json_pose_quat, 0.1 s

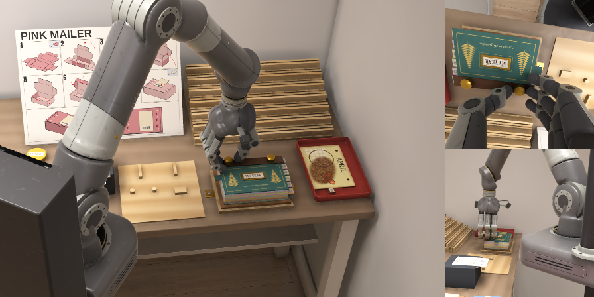R 548 -134 84, 0 0 -100, -62 79 0, 28, tips 0 -27 176, 30 24 178, 0 24 178, -30 24 178. Base. Camera -728 -589 1363, 69 26 -68, 40 -91 6
{"arm": {"position": [0.548, -0.134, 0.084], "rotation": [0.001, 0.327, -0.945, 0.000], "gripper": 0.028, "thumb": [0.000, -0.027, 0.176], "index": [0.030, 0.024, 0.178], "middle": [0.000, 0.024, 0.178], "ring": [-0.030, 0.024, 0.178]}, "base": [0.000, 0.000, 0.000]}

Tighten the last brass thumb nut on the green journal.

{"arm": {"position": [0.547, -0.134, 0.084], "rotation": [0.000, 0.324, -0.946, 0.000], "gripper": 0.027, "index": [0.030, 0.023, 0.178]}}
